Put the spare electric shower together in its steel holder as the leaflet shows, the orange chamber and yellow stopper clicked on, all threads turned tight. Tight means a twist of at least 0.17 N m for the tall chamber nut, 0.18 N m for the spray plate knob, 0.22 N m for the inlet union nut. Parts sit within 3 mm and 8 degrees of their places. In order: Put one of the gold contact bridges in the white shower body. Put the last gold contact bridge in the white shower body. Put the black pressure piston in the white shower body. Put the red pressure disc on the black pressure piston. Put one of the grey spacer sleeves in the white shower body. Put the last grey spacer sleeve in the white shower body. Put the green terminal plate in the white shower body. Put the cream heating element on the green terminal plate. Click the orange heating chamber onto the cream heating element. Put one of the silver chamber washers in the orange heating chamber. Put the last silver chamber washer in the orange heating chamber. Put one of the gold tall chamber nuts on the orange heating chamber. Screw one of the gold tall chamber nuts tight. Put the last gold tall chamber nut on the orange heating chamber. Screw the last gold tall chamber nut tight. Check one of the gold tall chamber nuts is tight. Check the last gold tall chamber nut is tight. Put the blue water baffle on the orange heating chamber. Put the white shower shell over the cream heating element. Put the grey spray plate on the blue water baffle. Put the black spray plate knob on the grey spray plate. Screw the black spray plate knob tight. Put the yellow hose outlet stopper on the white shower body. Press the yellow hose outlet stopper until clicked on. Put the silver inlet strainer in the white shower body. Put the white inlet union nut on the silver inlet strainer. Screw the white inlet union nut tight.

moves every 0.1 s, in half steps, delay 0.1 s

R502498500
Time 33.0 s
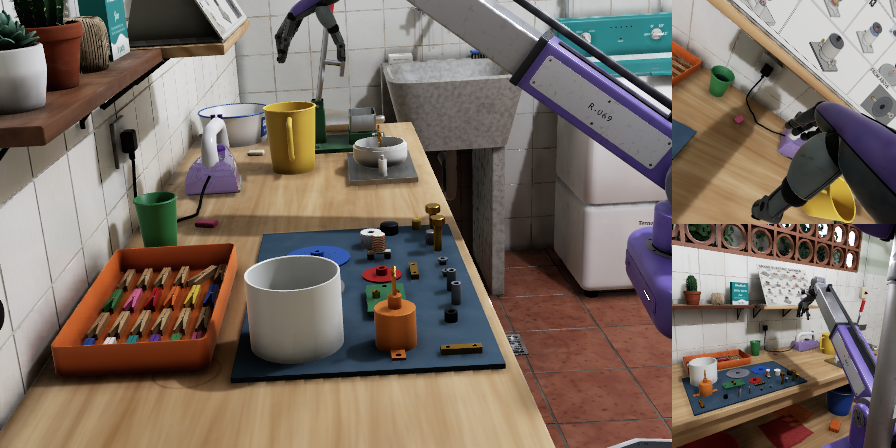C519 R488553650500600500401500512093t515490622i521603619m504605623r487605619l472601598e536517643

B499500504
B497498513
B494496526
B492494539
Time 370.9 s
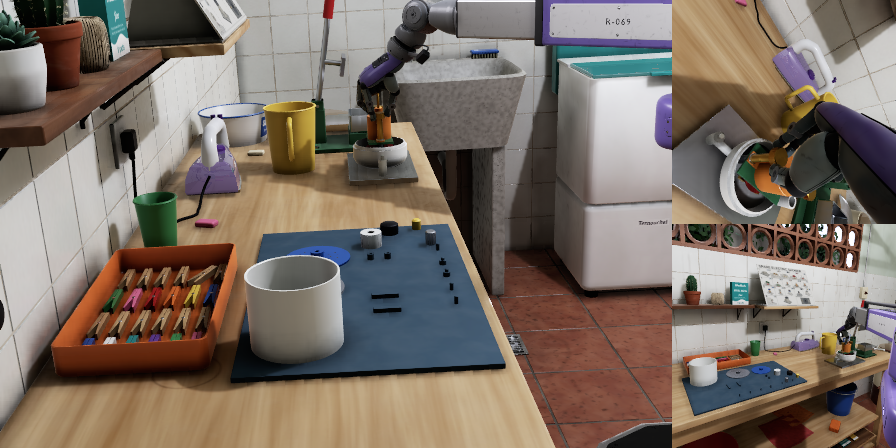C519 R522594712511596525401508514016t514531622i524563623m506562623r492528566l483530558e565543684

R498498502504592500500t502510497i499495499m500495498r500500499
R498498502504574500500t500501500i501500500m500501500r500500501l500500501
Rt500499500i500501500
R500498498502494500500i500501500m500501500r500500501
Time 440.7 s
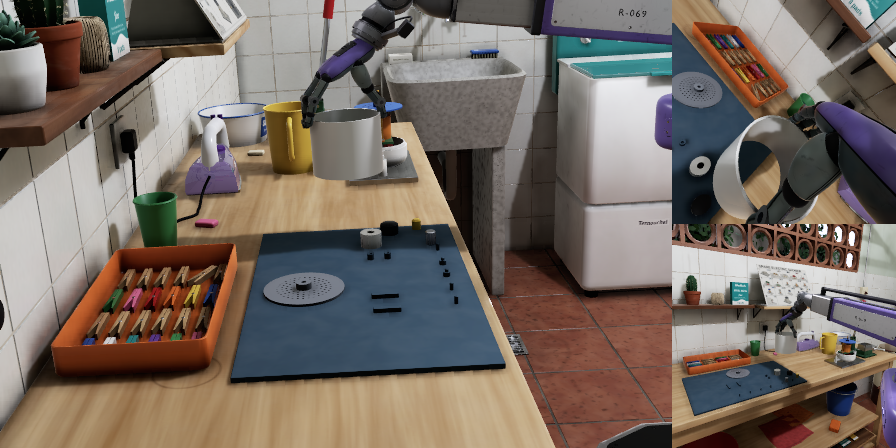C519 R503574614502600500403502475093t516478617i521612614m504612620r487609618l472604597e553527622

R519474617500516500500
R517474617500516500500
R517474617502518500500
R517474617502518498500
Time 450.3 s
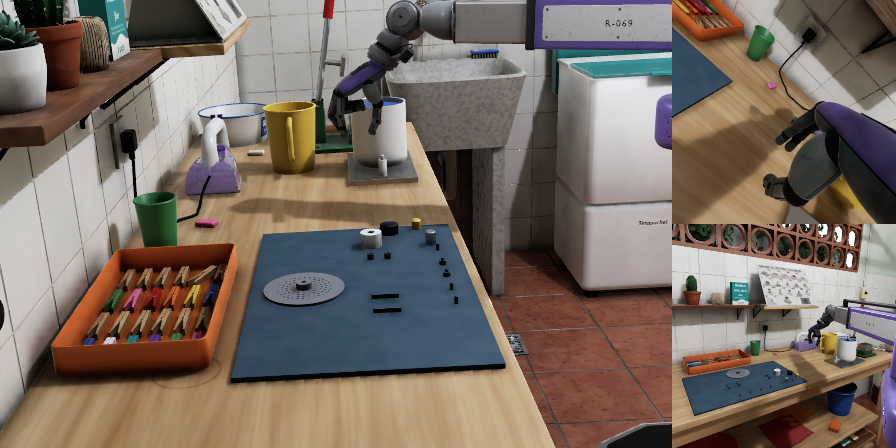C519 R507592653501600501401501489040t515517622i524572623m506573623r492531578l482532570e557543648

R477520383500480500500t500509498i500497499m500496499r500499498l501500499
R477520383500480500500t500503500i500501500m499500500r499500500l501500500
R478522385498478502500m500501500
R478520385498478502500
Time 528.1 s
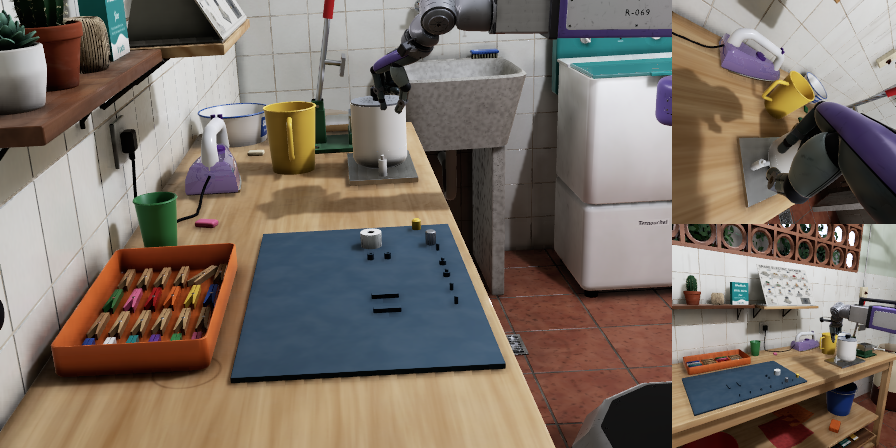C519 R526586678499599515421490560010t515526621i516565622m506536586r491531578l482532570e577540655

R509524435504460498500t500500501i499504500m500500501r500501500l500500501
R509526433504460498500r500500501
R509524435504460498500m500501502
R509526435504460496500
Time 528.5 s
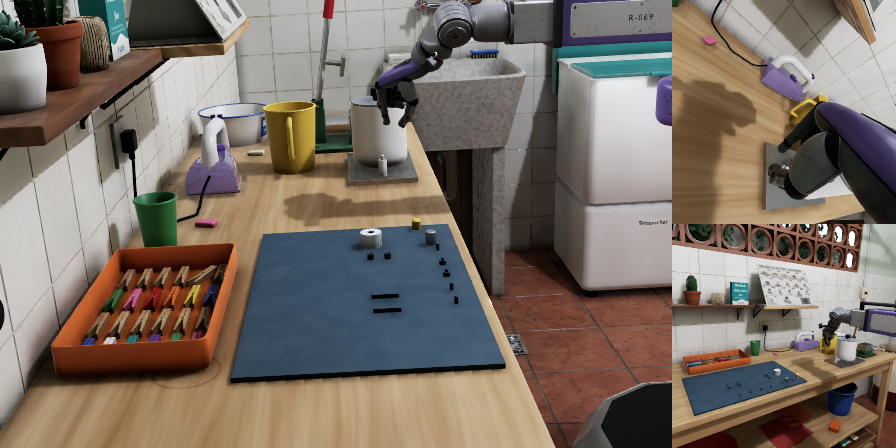C519 R528591664496598518407490536010t515527622i515567623m506536587r491531578l481532570e582545649

R509524435504460496500t500499500
R509524435504460498500
R509524435504460498500
R509526435504460498500
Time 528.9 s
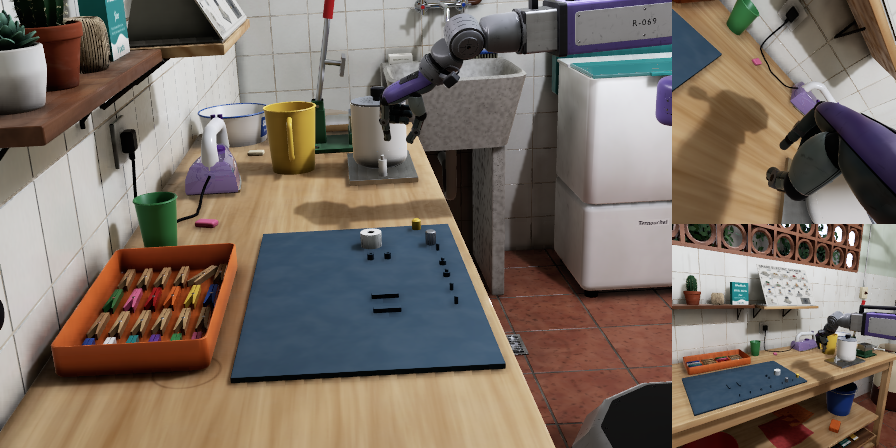C519 R529596651493598521401491510012t515526622i515569623m506537587r491531578l481532571e586549644

R509526433504458496500
R509526435504460496500
R509524435504460496500
R509524435504460498500
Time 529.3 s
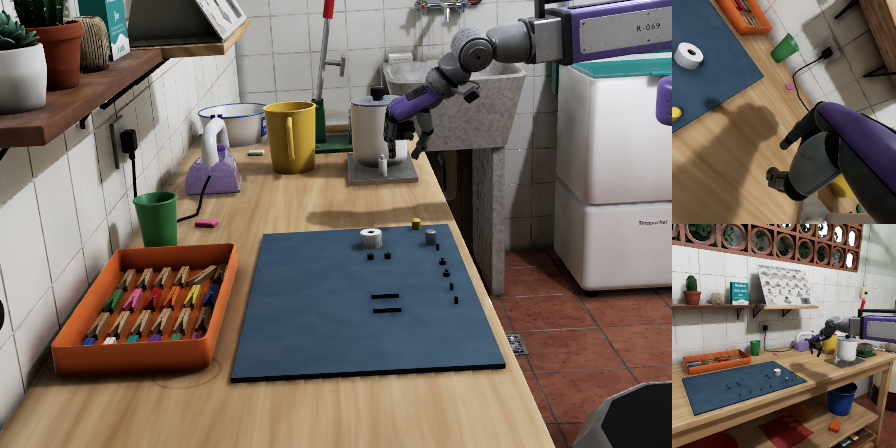C519 R530601638489597522402493482012t515526622i515569623m506537587r491531579l481532571e587552639

R509524435504458498500
R509526437504460496500
R507526434504460496500
R507528434504460496500
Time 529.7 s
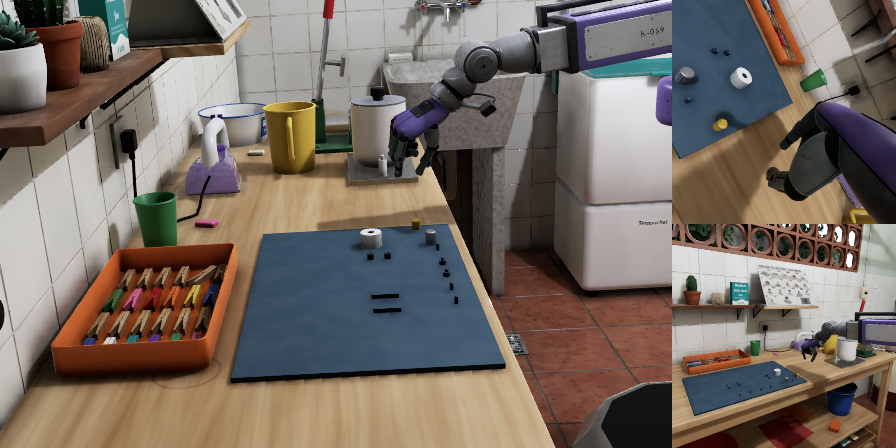C519 R531606627485596523409495458012t515526622i515569623m506537587r491531578l481532571e587555635

R509530437504460498500
R508532443502462496500
R507532452502470496500
R504530466500480498500
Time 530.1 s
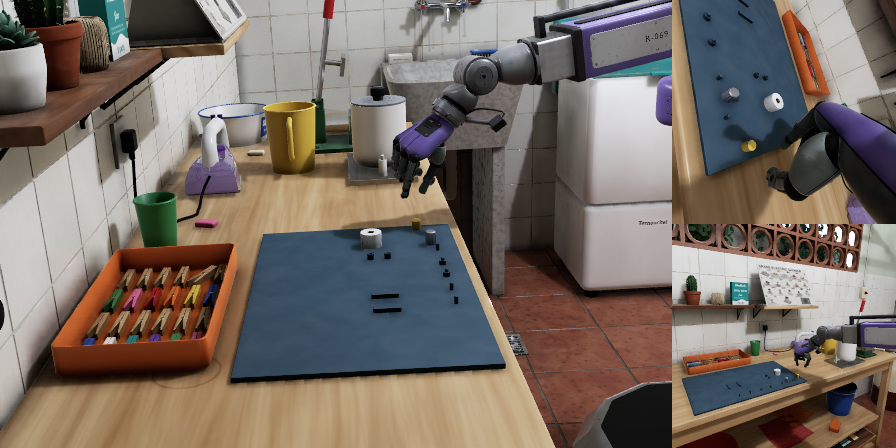C519 R533613613480596521425499434012t515526622i515569623m506537587r491531578l481532571e585561629

R504522482500488500500
R503510494
hold
R500498500
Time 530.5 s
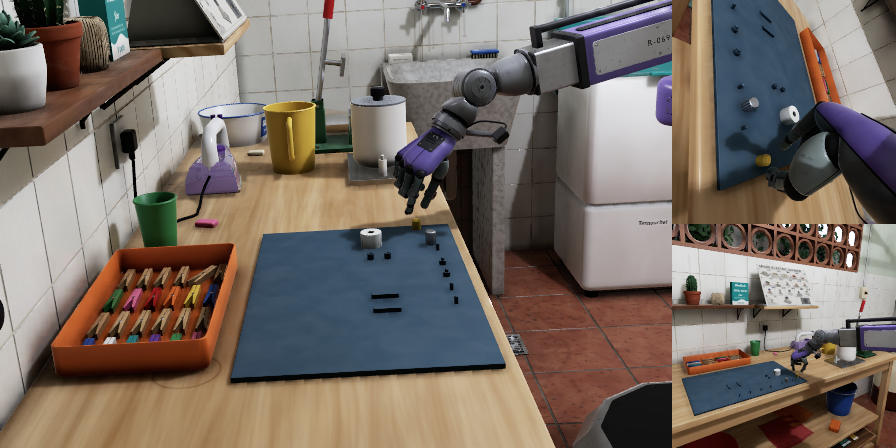C519 R533617609479596520430500428012t515526622i515569623m506537587r491531578l481532571e585563628

hold
R500500500
R500506502
R500512502
R500514502
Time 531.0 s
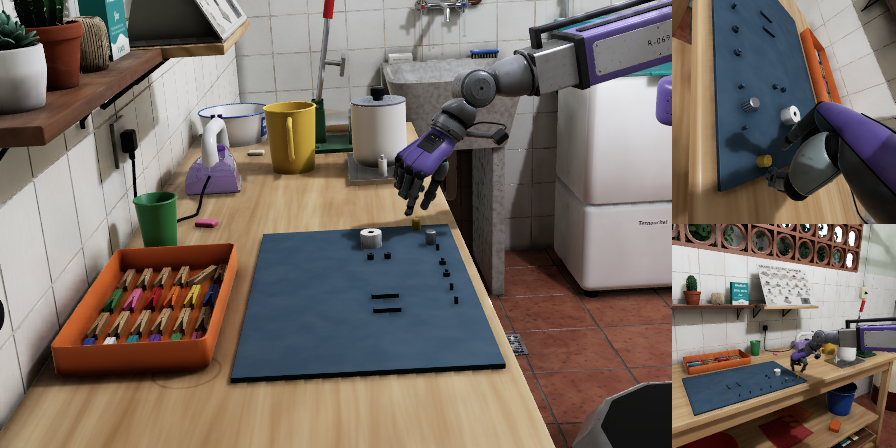C519 R533618609479596520430500428012t515526622i515569623m506537587r491531578l481532571e584564628

R500516502
R500516502
R500516502
R500514502
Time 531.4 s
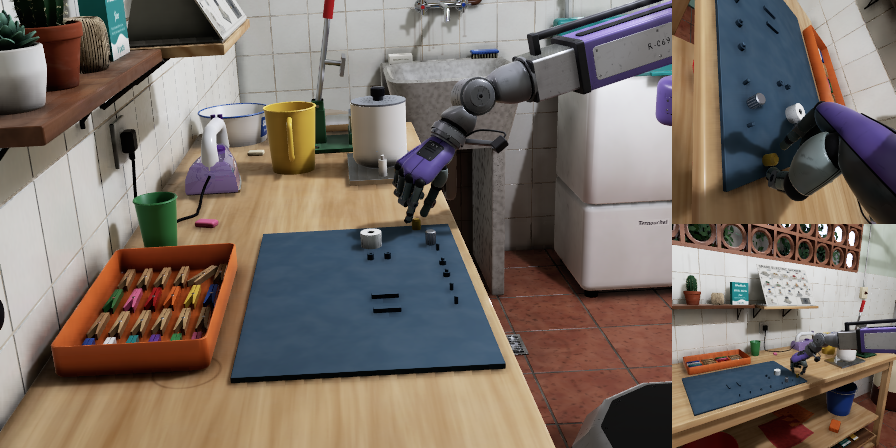C519 R533621609479596520430500428012t515526622i515569623m506537587r491531578l481532571e584567628

R500514502
hold
R502504500
hold
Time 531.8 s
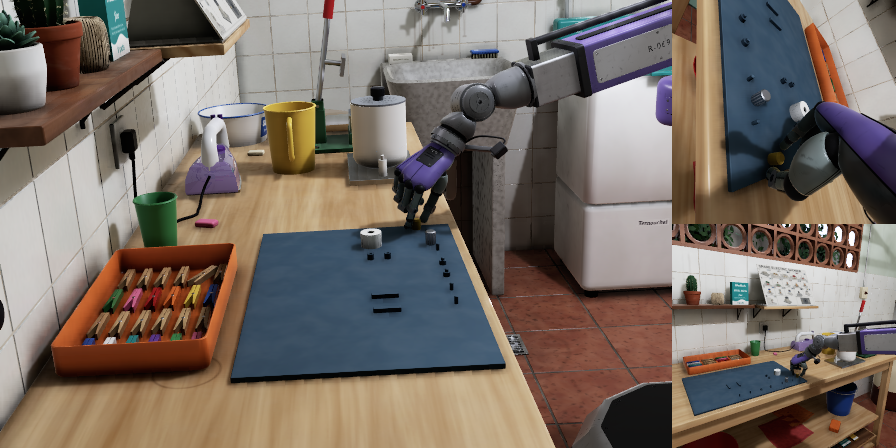C519 R533623609479596520430500428012t515526622i515569623m506537587r491531578l481532571e584569628

Rt500504500i500500501
Rt500506500i500498500
Ri500496500
Rt500505500i501495500
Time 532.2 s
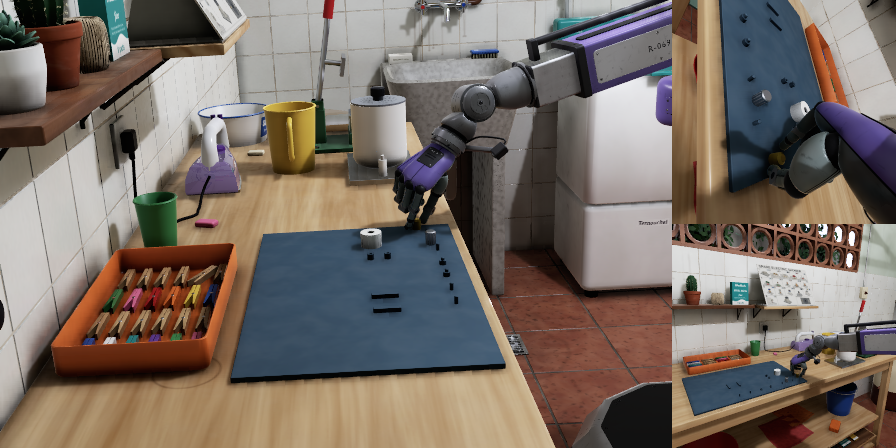C519 R533623609479596520430500428006t515531622i515567623m506536587r491531578l481532571e584569628

Rt500505500
Ri501496500
Rt500504500i501495499
Rt500504500i500495499
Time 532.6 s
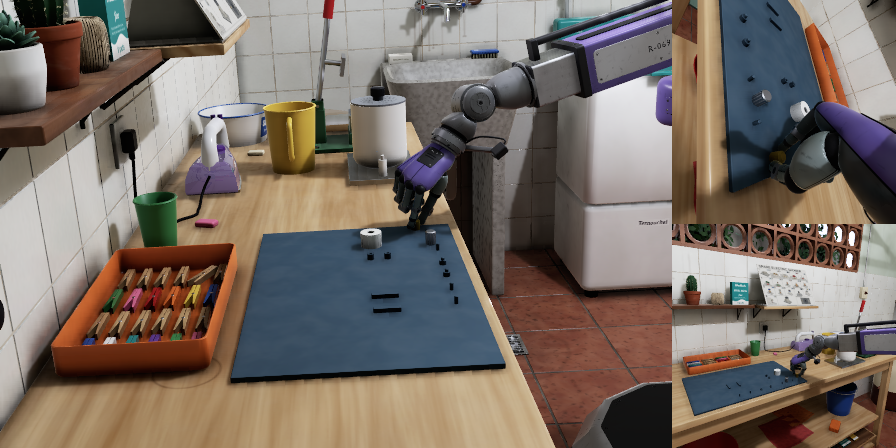C519 R533623609479596520430500428000t515535622i516563622m506536587r491531578l481532571e584569628

Rt500503498i500497499r500500499
Rt501508497i501493499m500499497r500499497l501500498
Rt502512495i502489498m500498496r500499496l502499496
Rm500498496r500499496
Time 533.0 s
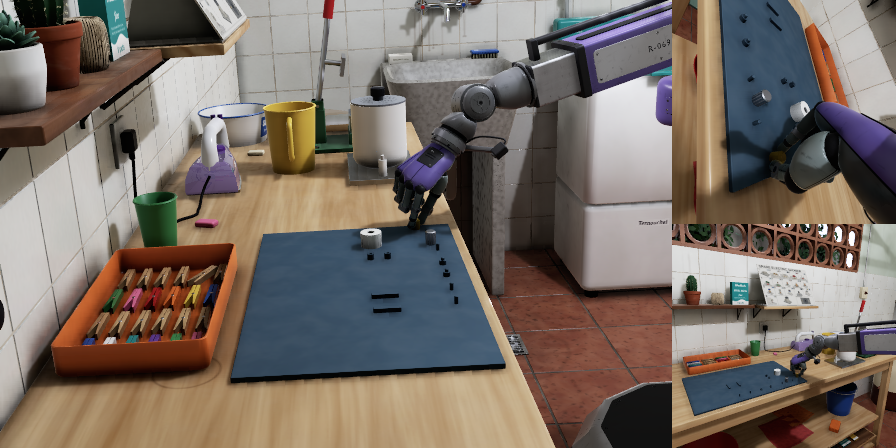C519 R533623609479596520430500428000t515536622i516562622m506536584r491531576l482532568e584569628

Rt501512496i501487497m501498496r500499496l502500496
Rt501513495m501498496r500499496l502500496
Ri501489497m500499496r500499496l501500496
Rt501513495m500499496r500499496l501499496
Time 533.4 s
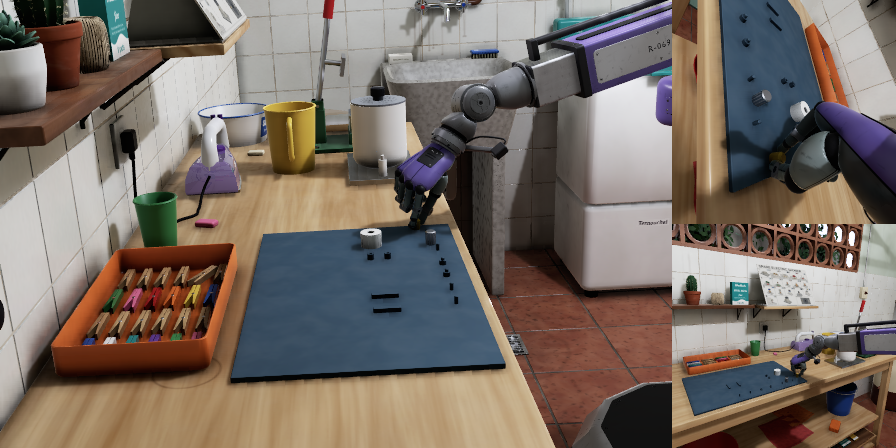C519 R533623609479596520430500428000t515536622i516561622m507533580r492529572l484531563e584569628

Rm500499496r500499496l500499496
Ri502488497m500499496r500499496
Rm500499496r500499496l500500498
R500498502m500499496r500500496l501501498
R500498504
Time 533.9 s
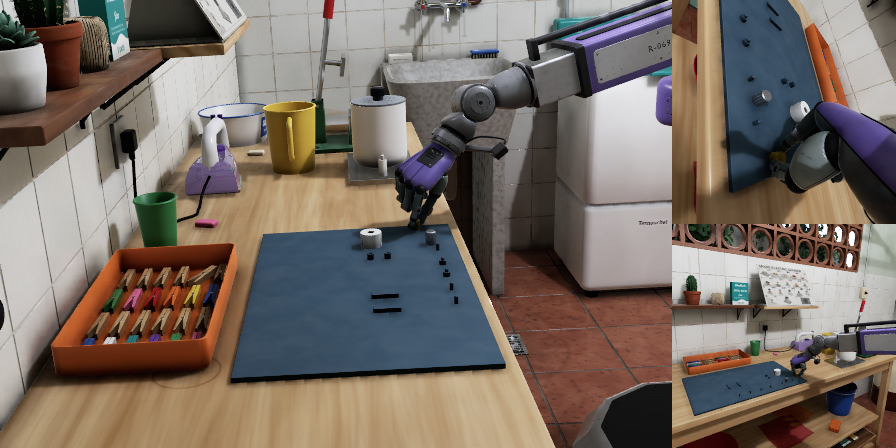C519 R533623609479596520430500428000t515536622i516562622m507532574r492528567l483530558e584569628

Rm500500497r500500497
hold
hold
R501484506
R498468516500502500500
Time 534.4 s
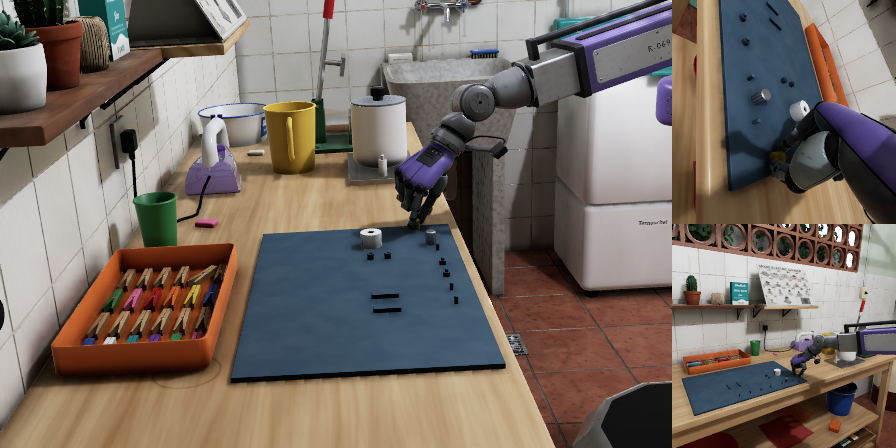C519 R533623610479596520430500428000t515536622i516562622m507532571r492528565l484531557e584568628

R495462544500508500500
R490466571500512498500
R488472593500516498500
R487476605500518500500
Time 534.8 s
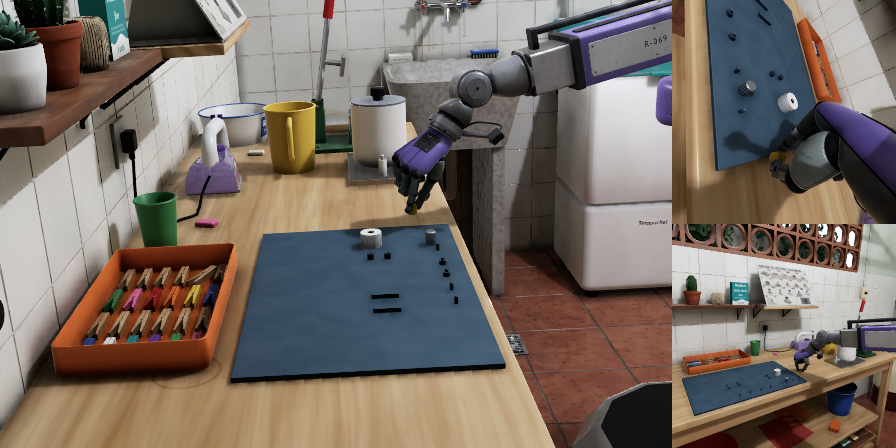C519 R531616619481596521426500432000t515536622i516562622m507532571r492528565l484531557e583562636

R486480611502520500500
R486482609502520500500
R486486609502520500500
R486486611502520500500
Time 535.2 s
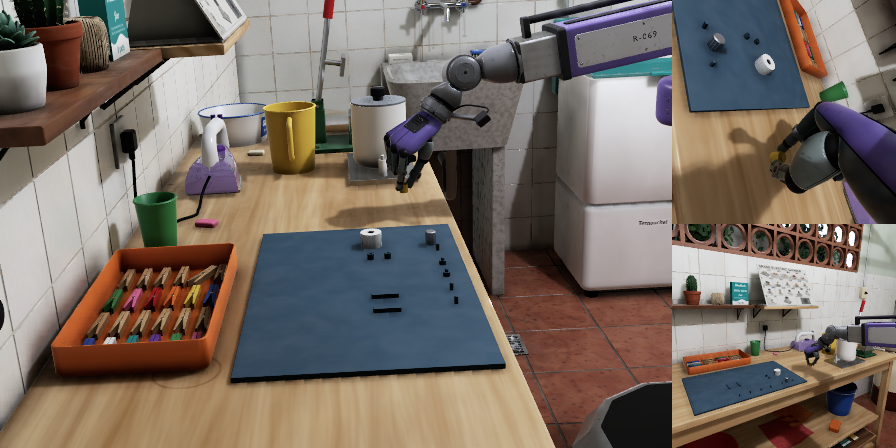C519 R529613641484596524418500443000t515536622i516562622m507532571r492528565l484531557e583560651

R486488611502520500500
R486486611502520500500
R486486611502520500500
R484486609502520500500
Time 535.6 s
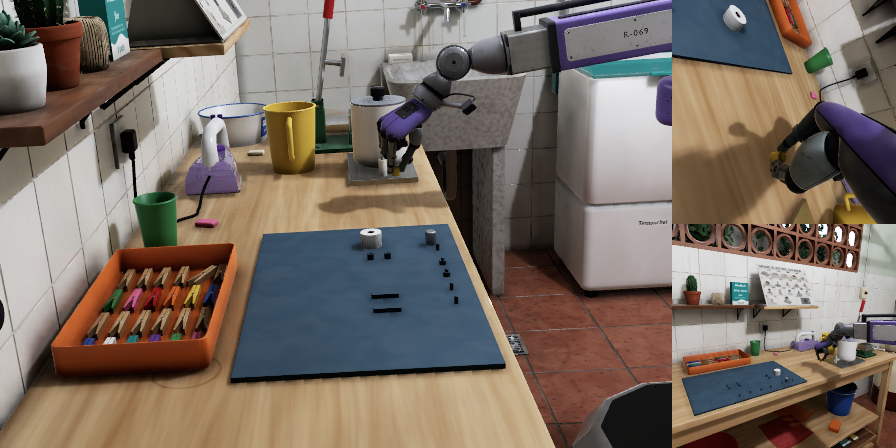C519 R527610663487596526411500454000t515536622i516562622m507532571r492528565l484531557e581558666

R484490609502520500500
R486492609502518500500
R487492603502518500500
R488496589502516500500
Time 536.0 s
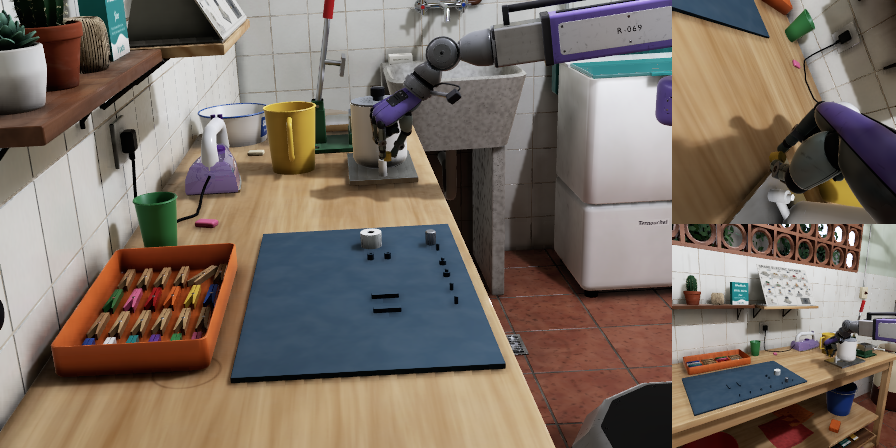C519 R524609685491596527406501466000t515536622i516562622m507532571r492528565l484531557e578556680

R491500565502512500500
R495504544502508500500
R500504522
hold
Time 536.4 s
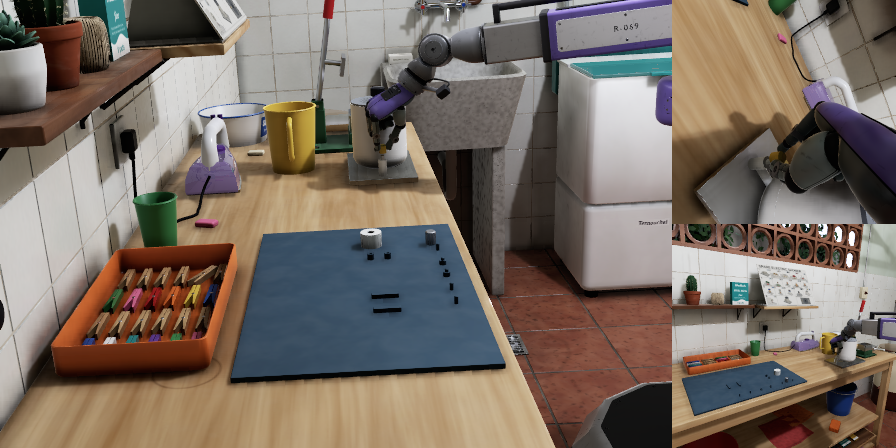C519 R523609696493596528404501473000t515536622i516562622m507532571r492528565l484531557e576557686

hold
R500498498
hold
Rt503512496m500501499r500501498
hold
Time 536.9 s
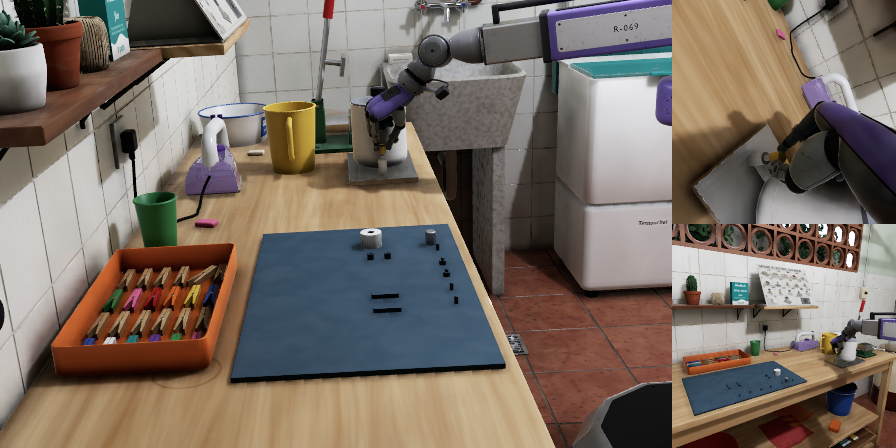C519 R523609697493595529404501473000t515536622i516562622m507532571r492528565l484531557e576557687

R500498498
hold
hold
hold
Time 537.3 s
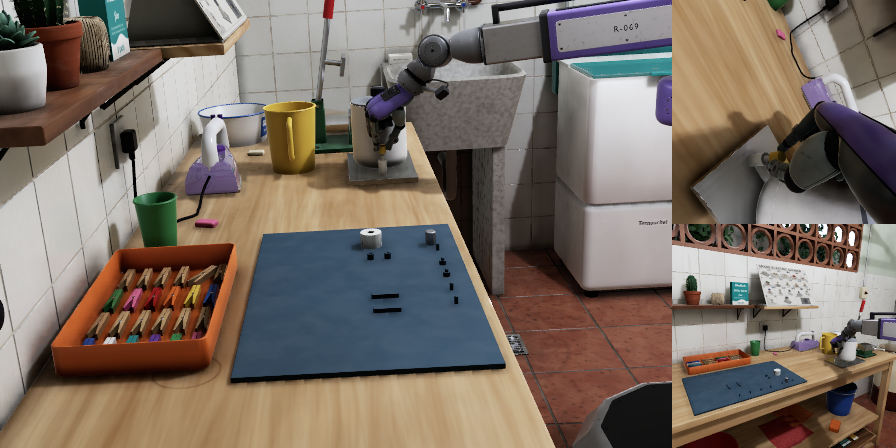C519 R523609697493595529404501473000t516536622i516562622m507533570r492529565l484531557e576557687

R500500500502500498500
R500504500502500496500
R500508500
R500512500502500498500t500512495r499500498
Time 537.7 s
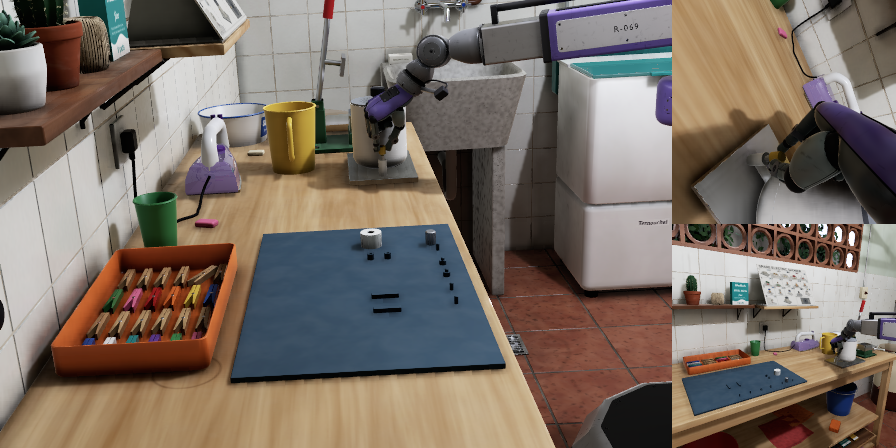C519 R522610697495595530404503473000t516536622i516562622m507533570r492529565l484531557e575557686

R500514500
R502512498
R502508498
hold
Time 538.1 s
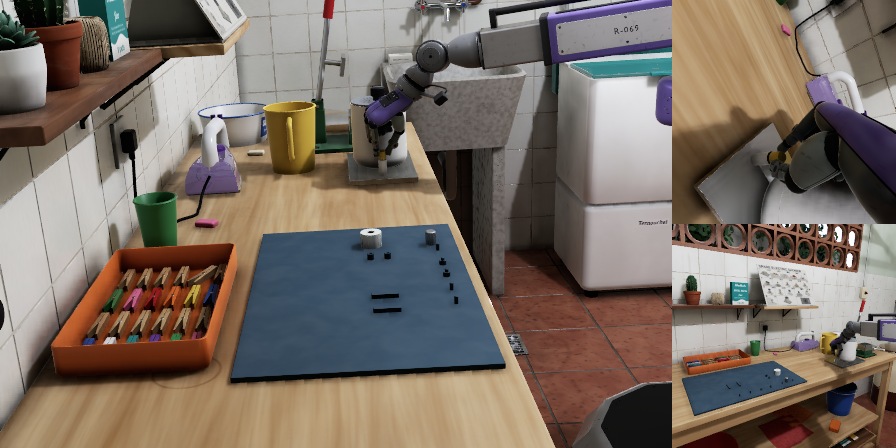C519 R523613697495595531404503473000t515536622i516562622m507533570r492529565l483531557e575559686

hold
hold
Rt501506498i501494499r500500499l500500501
Rt500499500i500499500r501500500l501500500
Ri500501500r500500499l501500500
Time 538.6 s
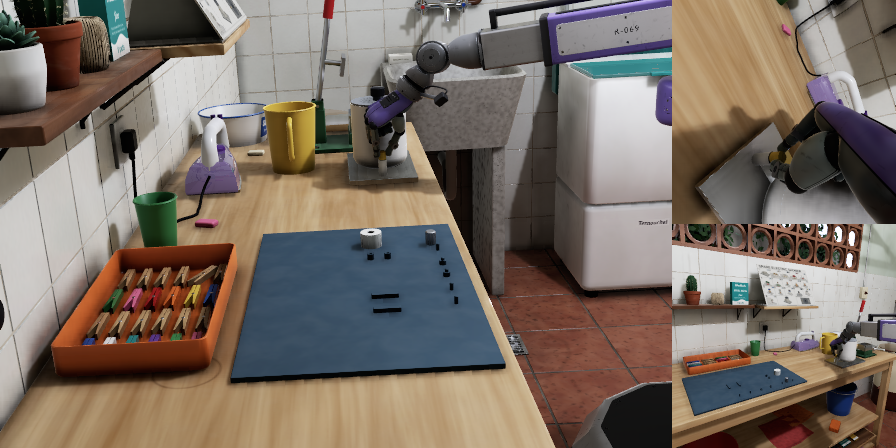C519 R522613697495595531404503473000t515535622i516562622m507533570r492529565l483531557e575560686

Rr499500500l501500500
Rt500500499i500501500r499500500l499500500
Rt500499500i500501500l500500501
Rt500495500i499505501m500500501
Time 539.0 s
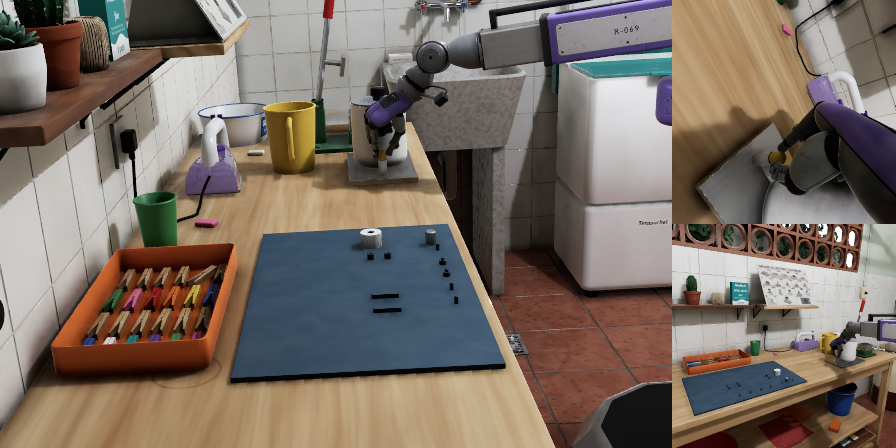C519 R522613697495595531404503473000t515534622i516563622m507533570r492528565l483531556e575560686

Rt500494500i499505500m500502505r500500504l500500506
Ri499503500m500501510r500499506l500500505
Rm500502512r500502508l500501509
Ri500499500r500502506l500500505
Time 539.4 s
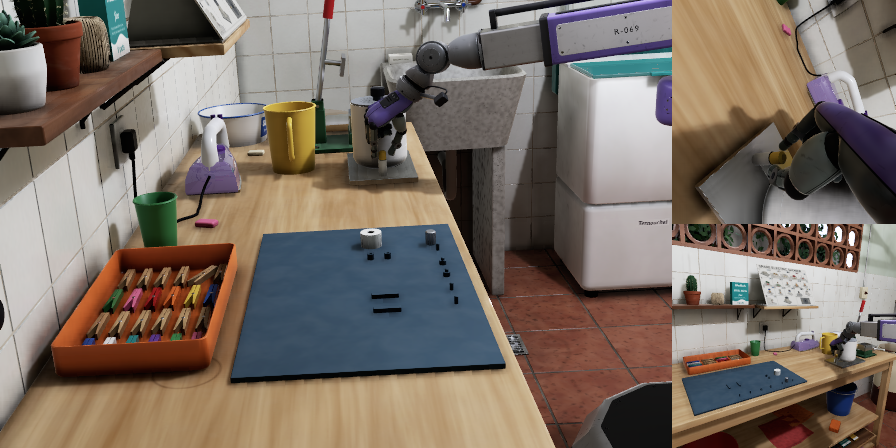C519 R522613697495595531404503473007t515528622i515568623m507534577r492528570l483531561e575560686

Rm500501503r500502505l500500505
Rm499501503l500500504
Rm499501504r499501503l500502505
Rl500501502
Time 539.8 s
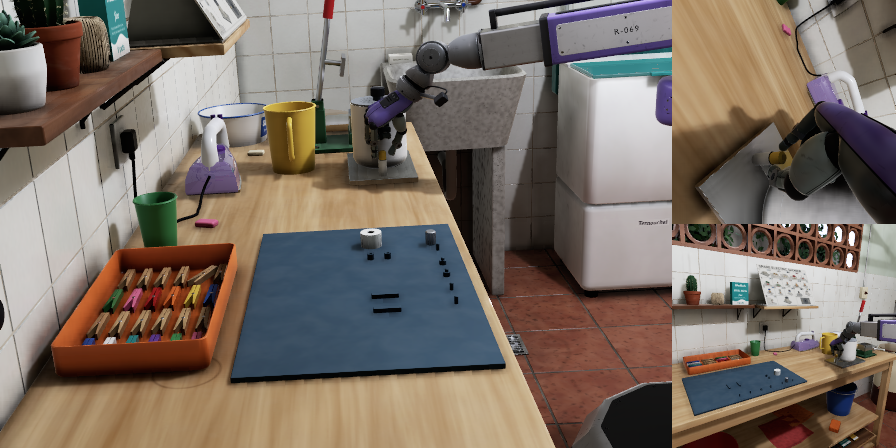C519 R522613697495595531404503473008t515528621i515567623m506536585r492531577l483531568e575560686

R500496502l500501502
R500486502502500504500
R502474504505500507500
R502470504507500507500
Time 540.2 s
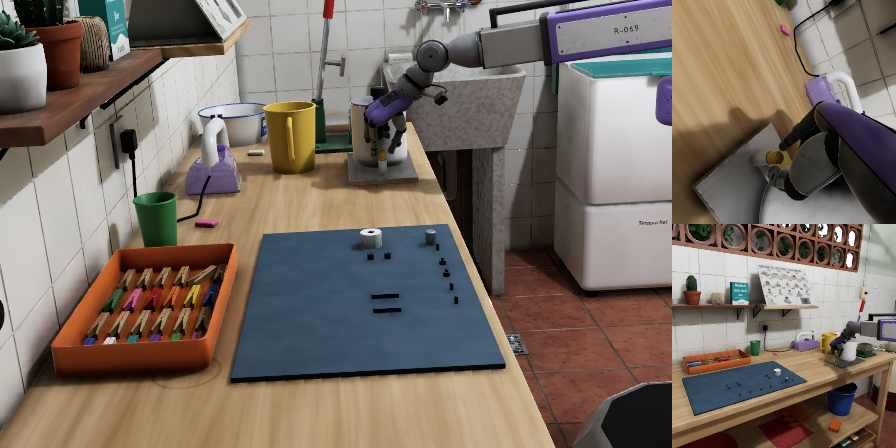C519 R522610698493595532404502473008t515528621i515567623m506536587r491531579l482532570e576558686

R502472504506500505500
R500484502
R500492502502500502500
R500498500
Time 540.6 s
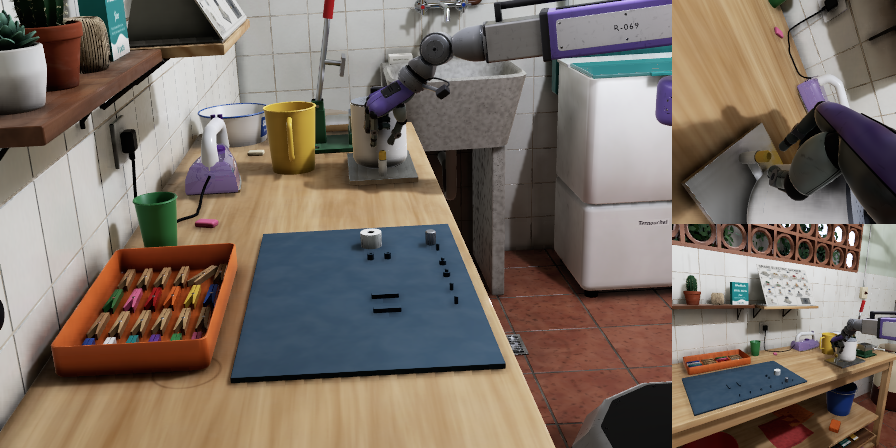C519 R522607698491593534404500473008t515528621i515567623m506536587r491531579l482532570e577556685

hold
hold
Rt504502501i500505500m500501501
Rt526513499i499524499m499507513r500503506l500501502
Rt546532487i501549489m497548536r497522529l496508516
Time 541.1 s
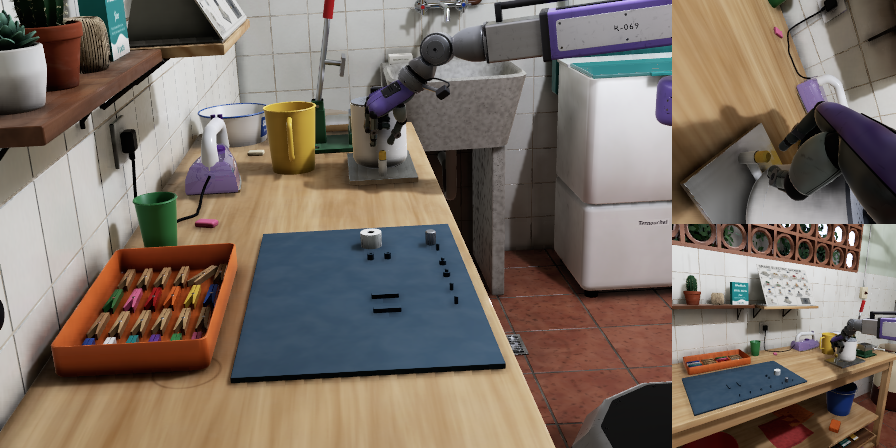C519 R522607698490593535404500473009t518529622i515570623m506537588r491531579l482532570e577556685

Rt546548471i510561474m498586527r493571536l487535532
Rt522556459i511547472m499595498r492596513l480573519
Rt493548463r495583485l482577493
Rt486530476i504508491r499539481l487551480
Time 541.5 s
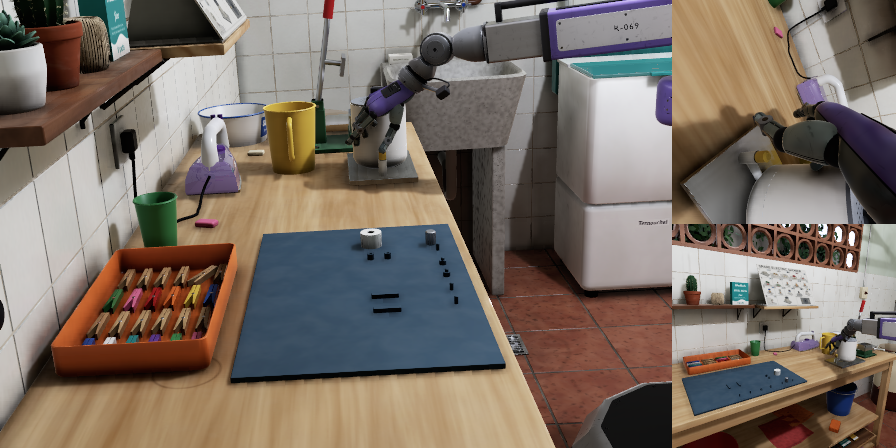C519 R522607698491593535404500473033t570584589i524635598m504630614r483614614l466586602e577556685

Rt494510491i501499501m501506495
Rt498494505i495479518m500485510r501493505l498503496
Rt494478513i491448529m499439518r501464518l502484513
Rt483465513i492424521m501409498r505418506l510446519
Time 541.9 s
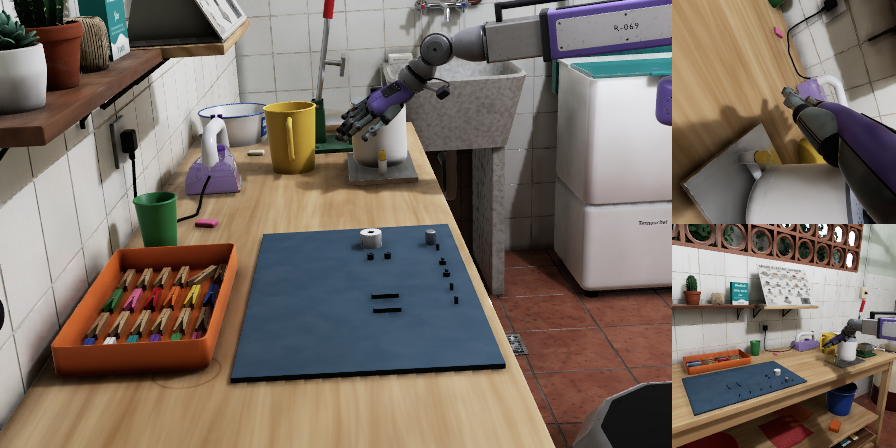C519 R522607698490593535404500473015t558599578i523626606m504633612r483631603l458618584e577556685

Rt472457502i498434506m503417471r507411478l517427500
Rt472462494i501462497m501456471r506439466l518435476
Rt480476494i501486497m500484479l518465470
Rt492490497i500497499m501495491l508488480
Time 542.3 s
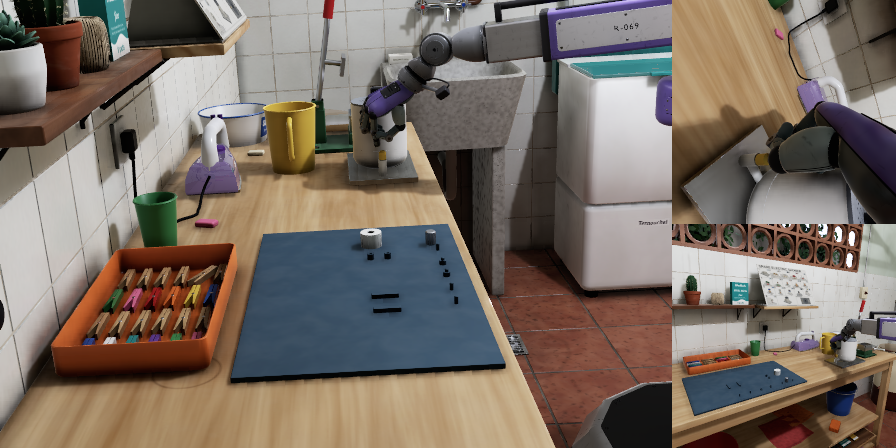C519 R522607698491593535404500473000t528551583i518553620m506540594r490536588l478539584e577556685

Rt498498499r501497493l501497493
R500504500t498498499i500498499r501498494l501499497
R500516500t499499499l500500499
R502522500t499499499r500499498
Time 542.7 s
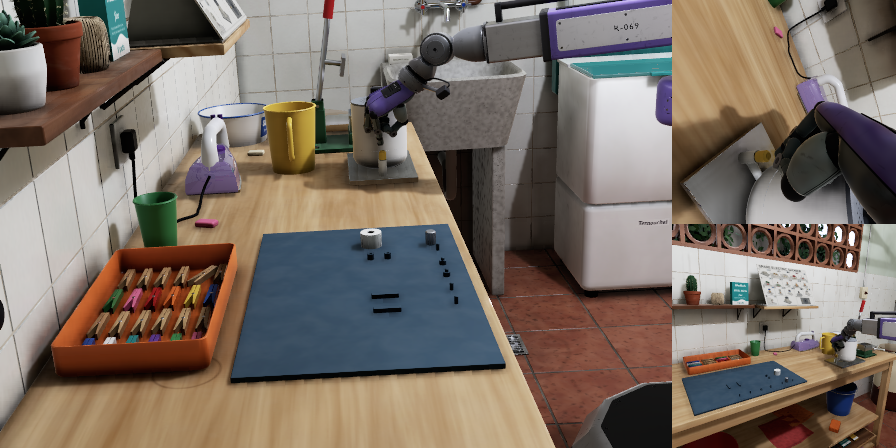C519 R522607698491593535404500473000t522545581i518550619m506536587r491532579l481532571e577557685

R502522500t499500499
R502518500i499503501
R502524500
R502526500
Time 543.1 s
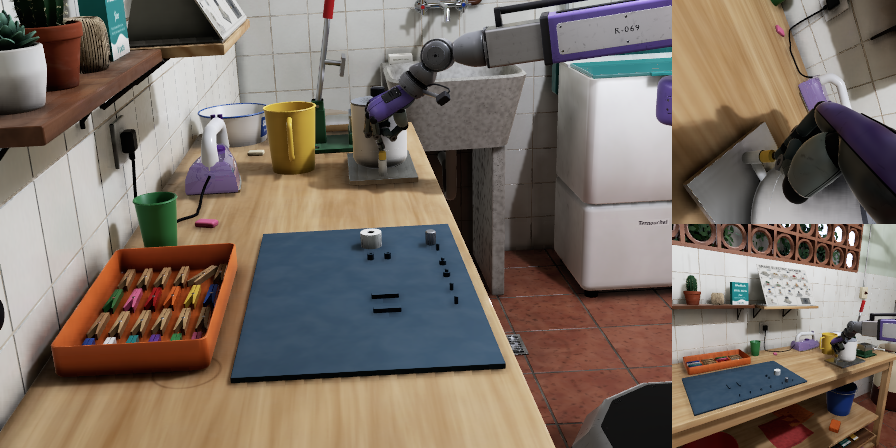C519 R522610698490593535404499473000t522545580i518549619m506536587r491531578l481532571e577559685

hold
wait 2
R502520500
R502510500
R500500500i500503501
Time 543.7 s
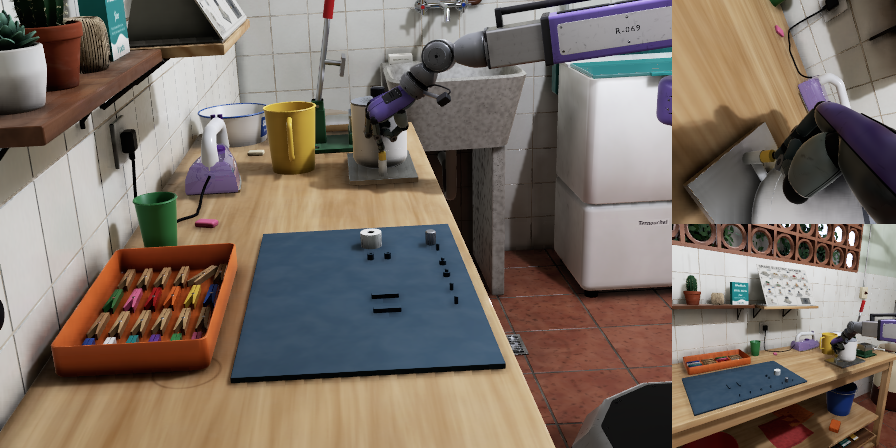C519 R522610698489593535404499474000t522545580i518550619m506536587r491531578l480532571e577559685

R500486500
R500476500
R502472500i500498499
R500478500i500498500
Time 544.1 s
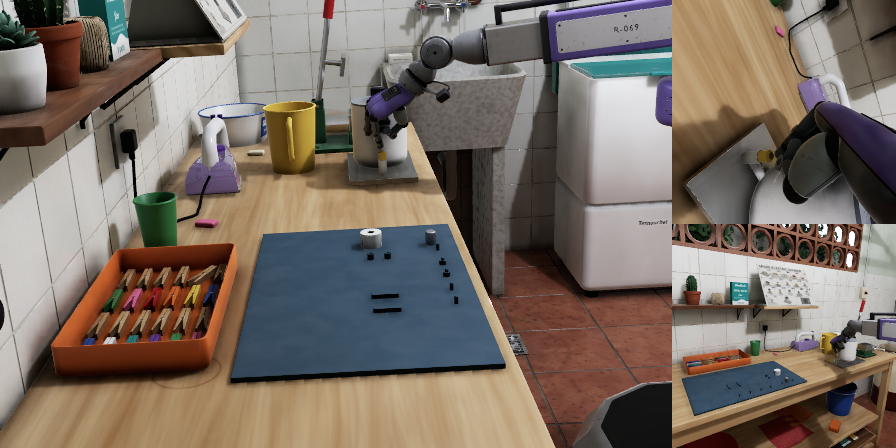C519 R522607698490593535404500473000t522545580i518552620m506536587r491531578l480532571e577556685

hold
Ri500499500
hold
hold
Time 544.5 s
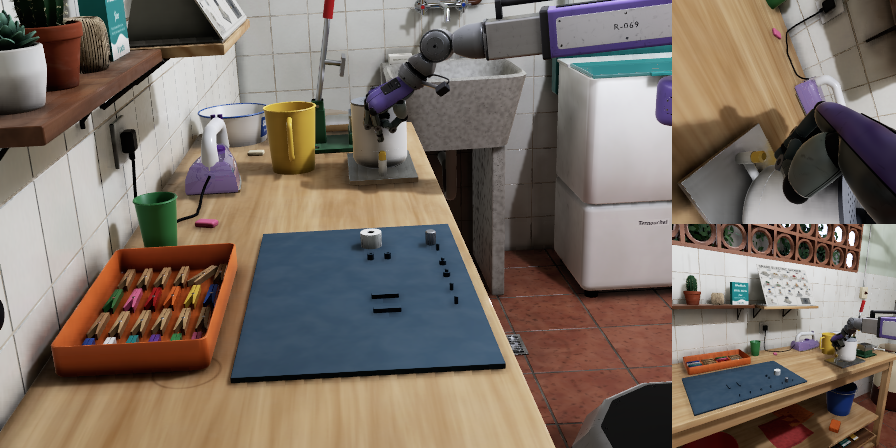C519 R522605698490593535404500473000t522545580i518550619m506536587r491531578l480532571e577555685

Rt499500502i500503501
Rt498497515i499515503m499504506
Rt496479535i500530504m498524528
Rt495458538i505544500m499546535l501500500
R502498500t495449525i504537497m500555526
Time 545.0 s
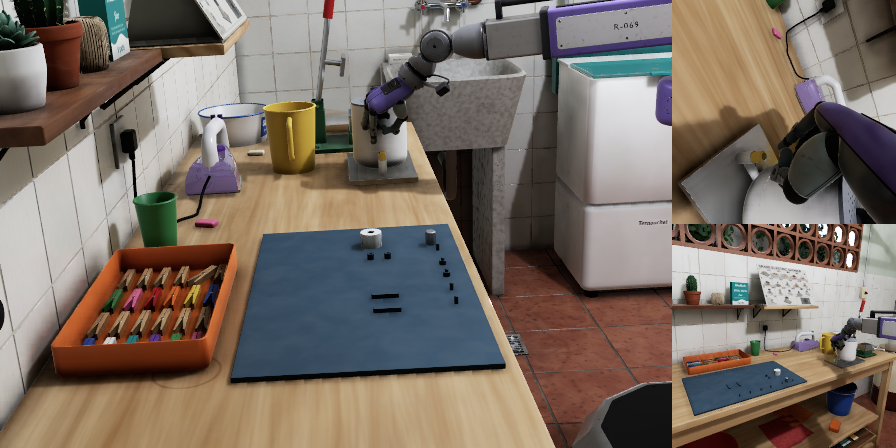C519 R522605698490593535404500473027t518527614i518580623m505559614r491531578l481532571e577555685

Ri505522496m502540509l501500500
Ri503510497m501521500
Rm501513499
hold
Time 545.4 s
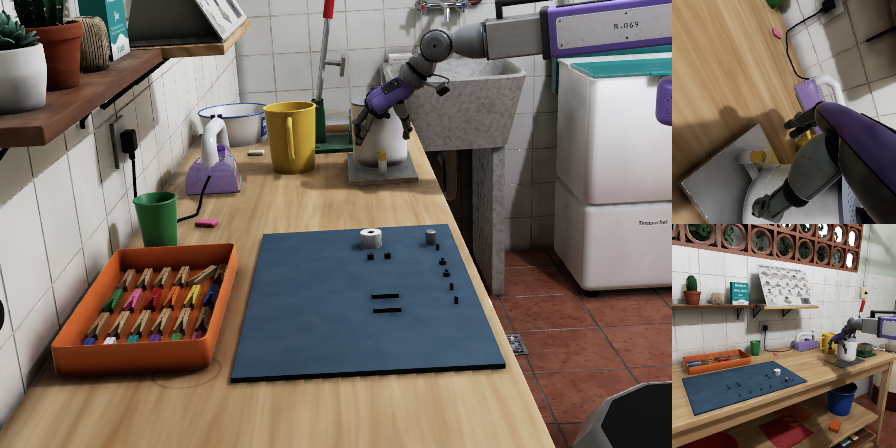C519 R522605698490593535404500473093t515491622i523603619m506600623r491531578l481532571e577555685

R503494492498498500500t500503500i501496501m500494500
R505484476498496498500t500507500i500492502m500488500
R507480451496492498500t500510500i500490503m500488500
R512484423494486495500t500511500m500491500
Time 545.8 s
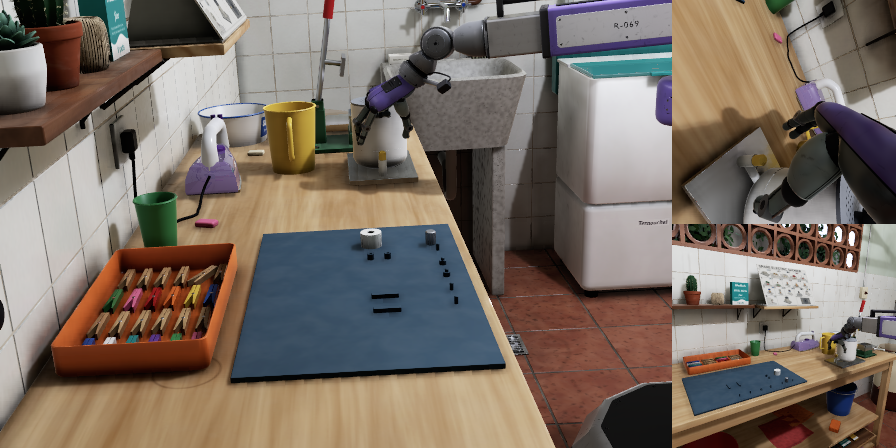C519 R523603694491594533404501471082t515497622i524596621m506593623r491531578l481532571e577552682

R517494399490482495500t500511500i500493502m500491500
R518500389491480493500t500511500i500492501m500490500
R519506383491480493500t500509500i500490501m500489500
R519508381489478493500t500507500i500490500m500489500
